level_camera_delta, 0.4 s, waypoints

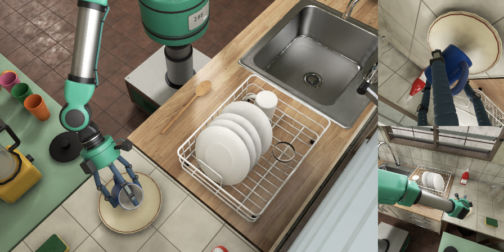R -216 988 333, 41 72 -56, -51 69 52, 89. Camera 1075, -3 86 51, 100 3 0

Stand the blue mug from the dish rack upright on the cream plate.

R497497502475496474471
